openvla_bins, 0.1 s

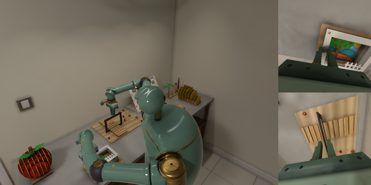R -225 188 1442, 2 90 43, -70 -29 65, 15. L -309 449 1070, 2 90 43, 72 -31 62, 17. Base. Camera 952, -2 -90 -44

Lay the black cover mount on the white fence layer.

128 132 130 128 128 128 36 128 129 129 128 128 128 0 128 128 128
